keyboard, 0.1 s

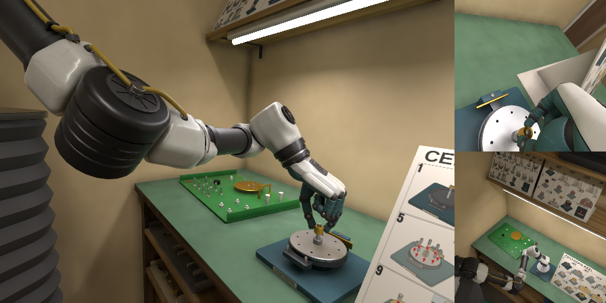R 195 233 474, 0 100 0, 90 0 -44, 5, tips 16 33 124, 16 59 125, 7 45 63, -10 43 56, -22 42 51. Base. Camera 323, 1 19 98, 100 -4 0

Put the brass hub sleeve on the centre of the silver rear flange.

> f3 x5
